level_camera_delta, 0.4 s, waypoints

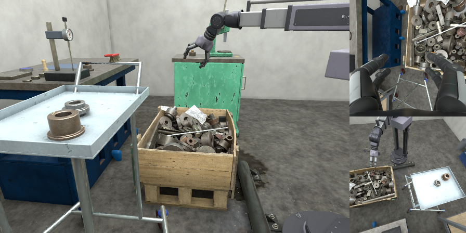R 104 156 1260, -44 79 42, 86 50 -5, 83, tips 18 -50 147, 18 49 147, -18 49 147, -18 -49 147. Camera 868, 0 36 93, 100 1 0

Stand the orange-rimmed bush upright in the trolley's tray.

R500597500500500500501t500500500i500500500m500500500r500500500
